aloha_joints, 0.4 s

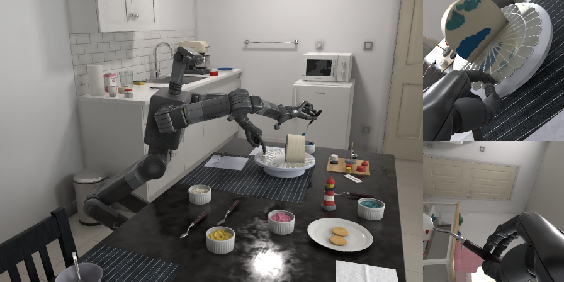R joints 119 3 -125 62 -23 -22 92, 787 88 207, 93 5 -37, 13 89 43, 9, tips 15 35 124, 24 57 125, 6 59 124, -10 43 56, -22 42 51. L joints 101 19 -87 116 53 -83 76, 466 -47 74, 1 0 -100, -93 38 -1, 0, tips 33 -78 95, 29 -110 121, 6 -40 64, -10 -38 59, -22 -38 54. Torso joints 149. Base. Camera 363 -1831 664, -6 95 -29, 100 5 -2
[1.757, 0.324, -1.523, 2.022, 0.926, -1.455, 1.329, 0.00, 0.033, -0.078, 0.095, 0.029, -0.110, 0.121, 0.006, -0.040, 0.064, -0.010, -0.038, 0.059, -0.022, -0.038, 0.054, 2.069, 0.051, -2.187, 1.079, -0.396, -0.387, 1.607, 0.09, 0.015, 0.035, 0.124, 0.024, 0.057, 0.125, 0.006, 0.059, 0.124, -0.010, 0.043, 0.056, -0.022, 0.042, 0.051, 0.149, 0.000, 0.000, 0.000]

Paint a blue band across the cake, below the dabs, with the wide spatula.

[1.759, 0.322, -1.522, 2.020, 0.933, -1.458, 1.326, 0.00, 0.033, -0.078, 0.095, 0.028, -0.106, 0.123, 0.006, -0.040, 0.063, -0.010, -0.038, 0.058, -0.022, -0.037, 0.055, 1.915, 0.085, -2.054, 1.060, -0.474, -0.403, 1.486, 0.00, 0.017, 0.049, 0.119, 0.022, 0.050, 0.122, 0.006, 0.053, 0.122, -0.010, 0.043, 0.056, -0.022, 0.042, 0.051, 0.148, 0.000, 0.000, 0.000]
